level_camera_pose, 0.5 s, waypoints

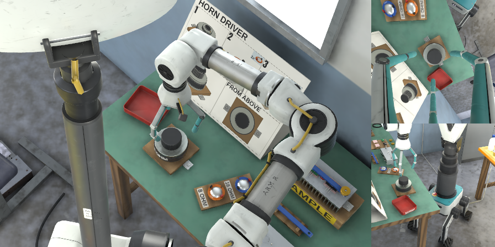R 19 1477 846, 1 100 0, -97 1 26, 104, tips 0 -58 200, 51 29 200, -51 29 200. Camera 1630, 3 87 50, 100 -3 0
R505869462501600500403501526104t500500500i500500500m500500500

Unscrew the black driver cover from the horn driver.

R503877462500600500403500526082t500508499i491495499m509495499
